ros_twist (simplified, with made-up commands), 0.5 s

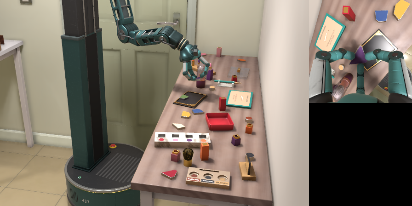R 581 -141 99, 40 -11 -91, -91 -19 -37, 28, tips 0 -24 137, 18 10 137, -19 11 137. Base. Camera 1067 -1699 710, -37 83 -41, 91 41 0

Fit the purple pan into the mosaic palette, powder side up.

twist: {linear: {x: 0.014, y: -0.023, z: -0.111}, angular: {x: 0.27, y: 0.61, z: -0.37}}
gripper: {position: 0.013}
thumb: {thumb_x: 0.000, thumb_y: 0.000, thumb_z: 0.000}
index: {index_x: 0.000, index_y: 0.000, index_z: 0.000}
middle: {middle_x: 0.000, middle_y: 0.000, middle_z: 0.000}
cmd_vel: {linear: {x: 0.000, y: 0.000}, angular: {z: 0.000}}
